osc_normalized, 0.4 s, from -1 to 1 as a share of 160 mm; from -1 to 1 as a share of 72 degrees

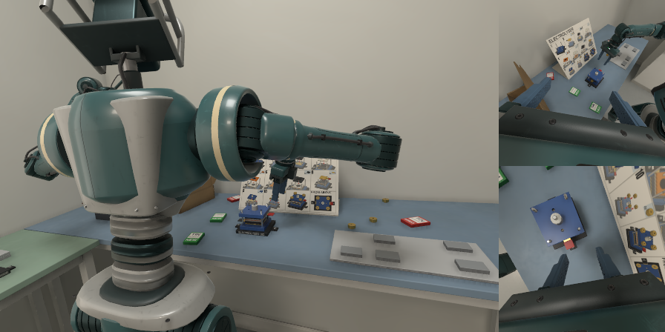R 440 -182 131, 15 25 -96, 98 -17 11, 52. L 330 231 428, 48 -67 -56, -85 -51 -12, 110. Base. Camera -403 -414 419, 91 36 -20, 35 -93 -8

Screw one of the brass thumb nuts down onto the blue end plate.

[0.064, -0.330, -0.064, -0.073, -0.040, 0.201, 0.05, 0.000, 0.000, 0.000, 0.000, 0.000, 0.000, -1.00, 0.000, 0.000, 0.000]
